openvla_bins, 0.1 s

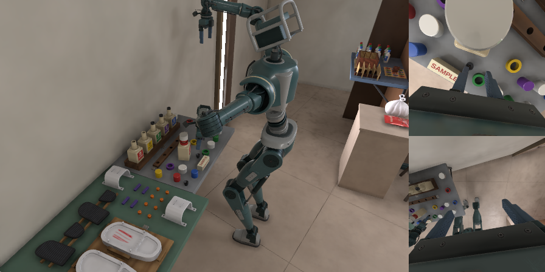R 9 -599 1739, -1 81 58, 42 -52 74, 110. L -33 47 1503, -15 80 58, 1 -59 81, 37. Base. Camera 985, 1 -81 -58

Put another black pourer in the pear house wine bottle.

128 128 128 128 128 128 255 128 134 127 128 128 128 85 128 128 128
